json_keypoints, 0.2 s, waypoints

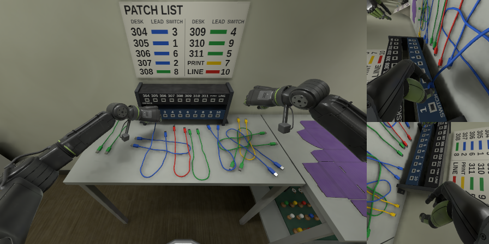R 592 -303 1011, 62 -33 -71, 47 88 0, 15, tips 15 25 125, 15 67 126, 6 43 74, -10 40 66, -22 39 60. L 649 140 883, 69 -3 -72, 1 100 -3, 2, tips 15 -35 124, 16 -58 126, 6 -45 63, -10 -43 56, -22 -42 51. Base. Head 0 42. Camera 107 -1 1350, 75 0 -67, 0 -100 0
{"right": {"points": [516.8, -263.9, 1095.6, 583.5, -318.9, 1010.6, 599.7, -288.1, 1010.5], "thumb": [15.2, 25.4, 124.7], "index": [15.3, 67.1, 125.6], "middle": [5.9, 43.4, 74.4], "ring": [-9.9, 40.1, 66.4], "little": [-21.6, 38.8, 59.9]}, "left": {"points": [566.1, 144.0, 969.1, 649.5, 151.2, 882.4, 649.2, 129.4, 883.1], "thumb": [14.6, -34.5, 124.1], "index": [16.3, -57.9, 125.9], "middle": [6.5, -44.8, 62.6], "ring": [-9.9, -43.3, 55.6], "little": [-21.8, -41.7, 50.8]}, "base": [0.0, 0.0, 0.000], "head": [0.000, 0.726]}

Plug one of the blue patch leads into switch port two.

{"right": {"points": [517.1, -264.1, 1095.4, 583.8, -319.1, 1010.4, 600.0, -288.2, 1010.3], "thumb": [15.3, 25.5, 124.7], "index": [15.5, 67.8, 125.5], "middle": [5.8, 43.3, 75.0], "ring": [-9.9, 40.2, 67.0], "little": [-21.4, 38.8, 59.9]}, "left": {"points": [572.3, 144.1, 969.0, 656.5, 149.2, 883.0, 656.2, 129.2, 883.9], "thumb": [17.6, -49.5, 119.1], "index": [18.3, -42.9, 119.9], "middle": [6.4, -44.8, 62.5], "ring": [-10.0, -43.6, 55.4], "little": [-21.4, -41.7, 50.9]}}
